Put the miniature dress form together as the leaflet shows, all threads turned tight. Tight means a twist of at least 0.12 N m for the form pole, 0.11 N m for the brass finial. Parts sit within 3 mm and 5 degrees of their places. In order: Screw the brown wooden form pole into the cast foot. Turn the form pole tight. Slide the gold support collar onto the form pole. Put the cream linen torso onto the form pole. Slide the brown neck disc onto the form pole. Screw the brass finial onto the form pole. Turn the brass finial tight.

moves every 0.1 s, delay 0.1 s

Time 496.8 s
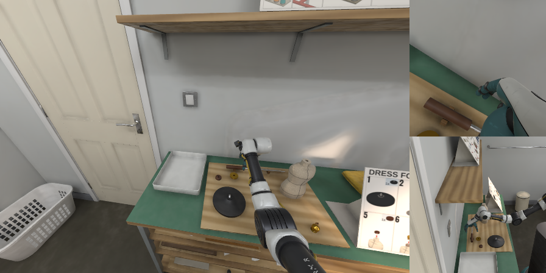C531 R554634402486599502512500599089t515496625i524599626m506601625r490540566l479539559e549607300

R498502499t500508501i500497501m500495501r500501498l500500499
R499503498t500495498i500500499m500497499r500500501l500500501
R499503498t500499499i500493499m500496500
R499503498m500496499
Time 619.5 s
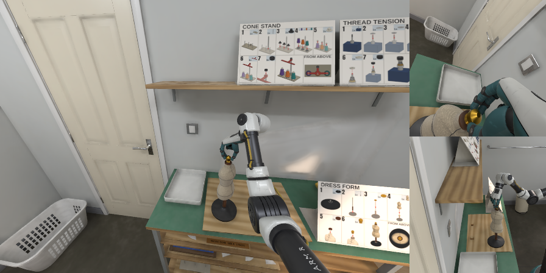C526 R526598389500600500416500555019t515530624i524564625m506564625r490540562l479540556e541596313

R498498499500559500500i499494498
R498498499499559500500r500501497l500501498
R498499499499559499500l500501498
R499498498499559499500
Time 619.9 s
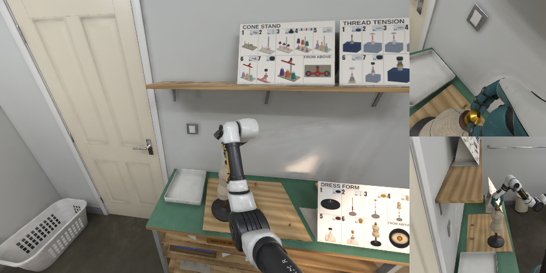C526 R526598389498600500494500600019t514530624i523563625m506563625r490541558l479540553e526603308

R499498498499559499500
R499498499499559499500i500495499r500501499l500501499
R498498499499557499500
R499498498500550498500t501507498i500497499m500497499
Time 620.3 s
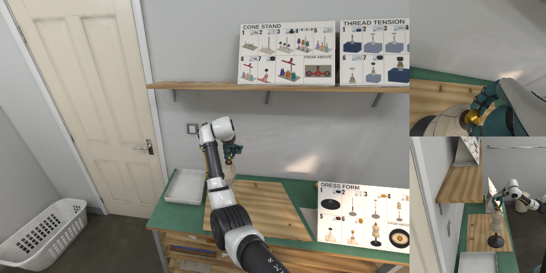C526 R527598389498600500570501571019t515530624i524563625m506563625r490541557l478541552e514597308

R499498498500531498500t500502500i499499500m500499500r500499500l500499500
R499498498500505499500t500498500i499502500m500502500r500499501l500499501
R499498498500477500500t500497500i499503500m500503500
R499498498500456500500
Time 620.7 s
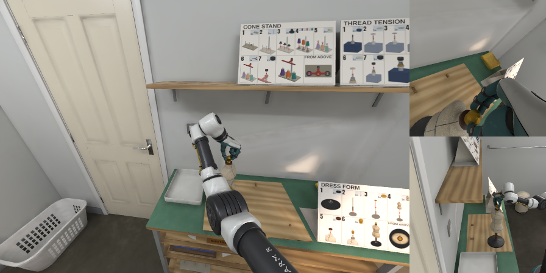C526 R527598389500600501594500534021t514529625i524564626m506564625r490541557l478541551e512589310

R500498498500446500500
R500498498500443500500r500500501l501500501
R499499499500442499500r500500502
R499499499501441499500m500501500l500500502
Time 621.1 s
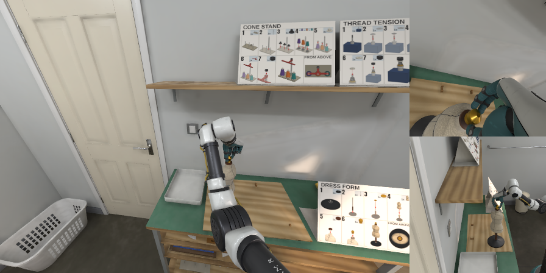C526 R527598389499600500550501587025t514527624i523567625m506566625r490541557l478541552e516600307

R499498499501441500500r500501504
R499498499500441500500r500500504l501497503
R499497499500441500500i501501500l501498504
R499498499500441501500r500500502
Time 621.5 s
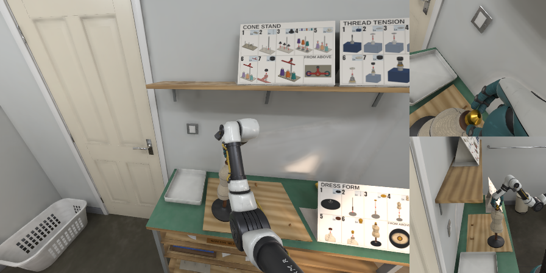C526 R526598389501600500469500595026t514527624i523567625m506567625r490541561l478540554e531603309

R500498498499441501500r500500502
R500498498499445501500r500500502l500500502
R499497498500464501500
Rr500500502
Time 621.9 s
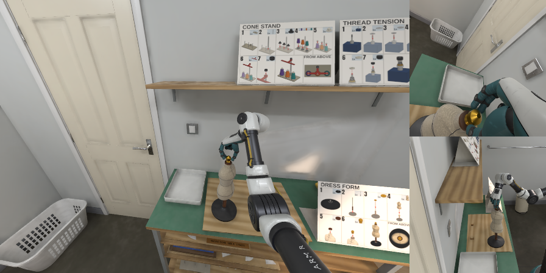C526 R526598389500600500409500542026t514526624i524568625m506567625r490541564l479539558e542591315

R499498498500498501500r500499501
hold
hold
R500499498t501505500i500495500m500495500
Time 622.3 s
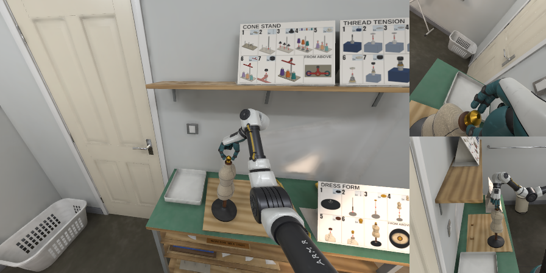C526 R526597389499600501405499530026t514526624i524568625m506567625r490540566l478539559e544588316

R500499498499504499500
R500499498499523499500t500502500i500498500m500498500
R499499498500543499500t500504499m500499499
R499499498500554500500t501508498i499498499m500497498r500500498l501501498
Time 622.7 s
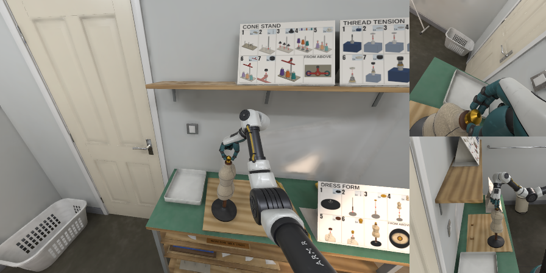C526 R527598389500600499409500542021t515529625i524564626m506565626r490540566l478539559e543591315

R498498498500557500500t502510497i499495498m500496498r500500497
R498498498500558500500m500495498l501501497
R498498499500559499500t502510497i499494498m500494498r500500497
R498498499500559499500r500500497l500500498
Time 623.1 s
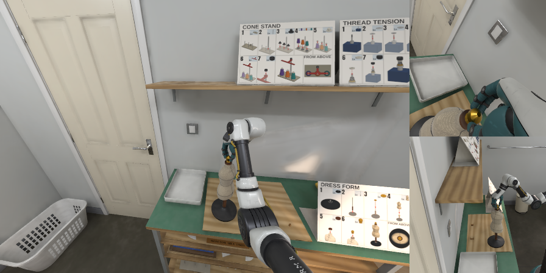C526 R527598389499600499466500594019t515531624i524565625m506565625r490540563l479540557e532603309

R498498499500559498500i499494499l500500498
R499497498499558498500r500500497l500500498
R499497499499558499500
R499497499500557499500r500501497l500501498
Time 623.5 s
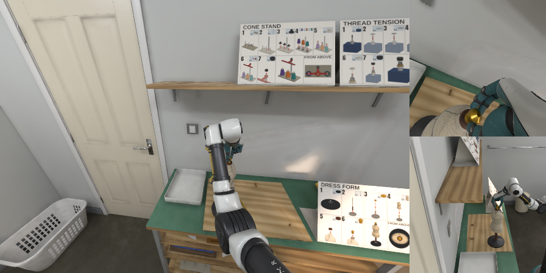C526 R527598389499600500538501593019t515531624i524564625m507564625r490540561l479540555e517601307

R499497499500555498500t501509498i499495499m499496499r500500498l500500498
R499497498500538498500t500504499i500498499m500499499r500500499l500500499
Rt500499500i500501500m500501500r500499502l500499501
R500497498500487501500t500498500i500503500m501503500r500500502
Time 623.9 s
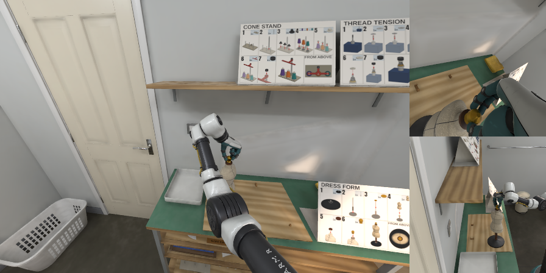C526 R527598388500600500594500535019t515530624i524564625m506564625r491540558l479540552e512589310

R500498498500463501500
R500499498500448500500
R499499498500444500500
R499498499500442500500r500500502l500500502
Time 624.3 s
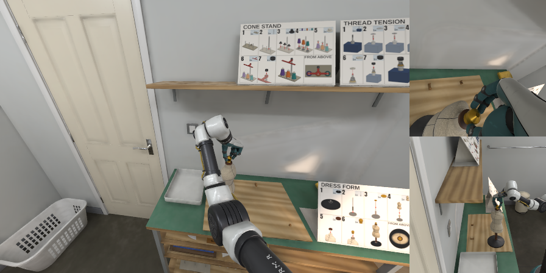C526 R527598388499600499572501569024t515528624i524567625m507566625r491540560l478539554e513597308

R499498500501441500500t500499500
R499499500501441500500
R499499499500441501500m499500500r500500502l501500502
R499498498500441501500m499501500
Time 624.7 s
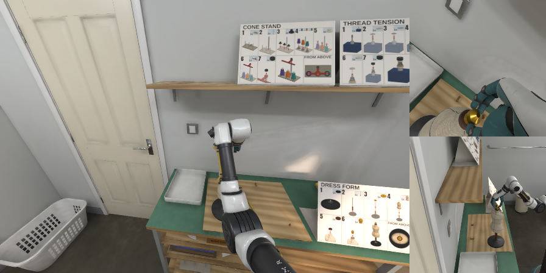C526 R527598389500600500498500600025t515527624i524567625m507567625r491540561l478539555e525603308

R499497498500441501500r499501503l500500503
R499498498499441501500t500499500r499500502l500500502
R499498498499441501500t500501500i500499500r500500503l500500503
R499498498500456501500t500504500i500495500m500496500r500500502
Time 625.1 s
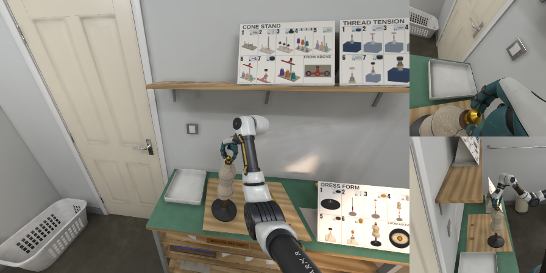C526 R527598389501600500424501565025t515527624i524567625m506567625r490540564l479539558e540597313

R499498498500479502500l500500501
R498498498500509501500
R499498498500535500500i499499500m500501500
R499498498500551500500t501507498i499498499m500499499r500500498l500500498
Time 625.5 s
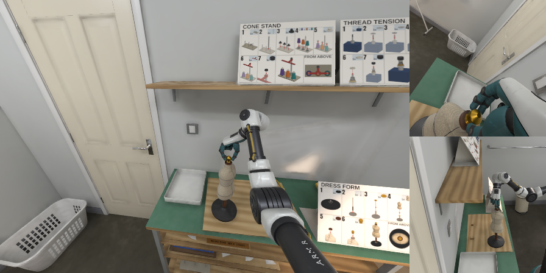C526 R527598388500600500407500537021t515529624i524564626m506565625r490540566l479539560e543590315

R499498498500557500500t502511497i499496498m500496498r500500497l501500497
R499498499500558500500i499495498
R499498499500558499500i499493498m500494498r500500497l501501497
R499498499500558499500r500500497
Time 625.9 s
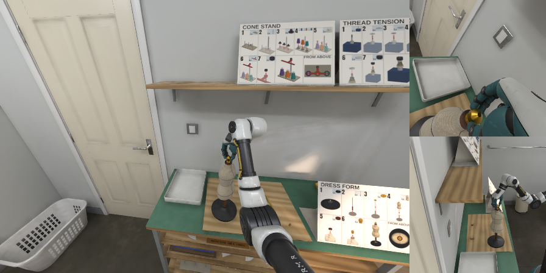C526 R527598389499600500459500591019t515531624i524564625m506565625r490540564l479539557e534602310

R499498499500559499500l501500498
R499498499499559499500r500500497l500500498
R499498499499558498500l500500498
R499498498499558498500
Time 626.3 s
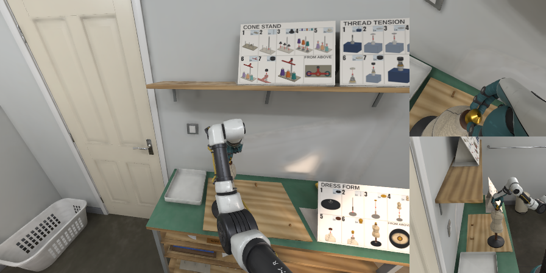C526 R527598389498600500539501592018t515531624i524563625m506564625r490540561l479540555e518601307

R500497498500557499500r500501497l500501498
R500497498500547499500t500506498i499497499m500498499r500500499l500500499
R500497498500526499500t500501500i500499500m500499500r500500501l500500501
R500497498500499500500t500498500i500502500m500502500
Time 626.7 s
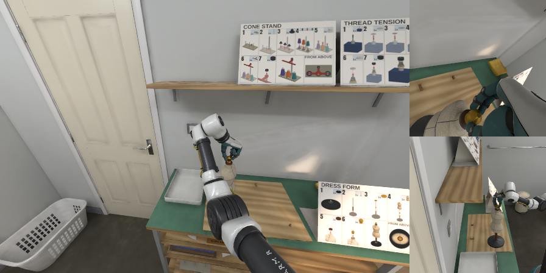C526 R527598389499600500592501538019t516530624i524563625m506564625r490541558l479541552e512590310

R500498498500471500500i500503500m500503500
R499499498500453500500i500502500
R499499498501445500500m500501500
R499498499501443500500m500499500
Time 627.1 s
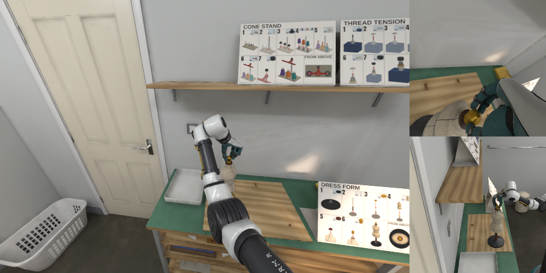C526 R527598389500600499577501563024t516528624i524566625m506567625r490540560l478540554e513595308

R499498499500442500500
R499498499500441500500
R499498499500441501500
R499499498500440501500t500499500i500501500r500500502l500500501
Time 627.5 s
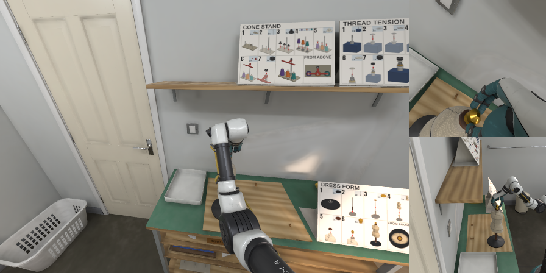C526 R527598389500600499507501600023t516528624i524566625m506566625r490540560l478540554e523603307

R499498498500441501500m500501500
R499498498500441501500l501499502
R499497499500441501500r500500502l501499502
R499498498500448501500t499504500i499495500m500496501r500500505l500499504
